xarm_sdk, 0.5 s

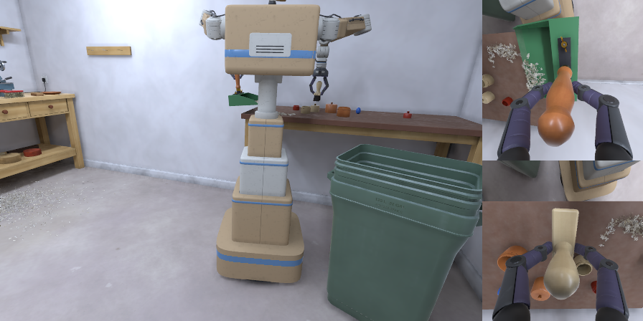R 291 -312 1011, 1 0 -100, 26 97 1, 29, tips 0 -22 146, 0 24 145. L 455 215 1091, -4 -17 -98, 22 96 -18, 25, tips 0 21 146, 0 -21 147. Base. Camera -1429 -5 1116, 94 9 -32, 10 -99 2
right.set_servo_cartesian([290.5, -312.1, 1010.8, 179.6, 0.4, 165.1])
right.set_gripper_position(196)
right.move_thumb(0.0, -22.0, 146.1)
right.move_index(0.0, 23.6, 145.1)
left.set_servo_cartesian([454.7, 214.7, 1090.9, -169.8, -0.1, 167.3])
left.set_gripper_position(166)
left.move_thumb(0.0, 20.6, 145.6)
left.move_index(0.0, -20.6, 146.8)
base.move(0.0, 0.0, 0.0)

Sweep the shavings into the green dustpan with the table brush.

right.set_servo_cartesian([291.1, -312.2, 1010.7, 179.6, 0.3, 165.1])
right.set_gripper_position(95)
right.move_thumb(0.0, 5.9, 133.2)
right.move_index(0.0, -16.5, 123.1)
left.set_servo_cartesian([448.1, 170.4, 1093.0, -169.3, 0.0, 166.3])
left.set_gripper_position(66)
left.move_thumb(0.0, -5.1, 134.8)
left.move_index(0.0, 22.2, 118.9)
base.move(9.3, 34.0, 1.1)
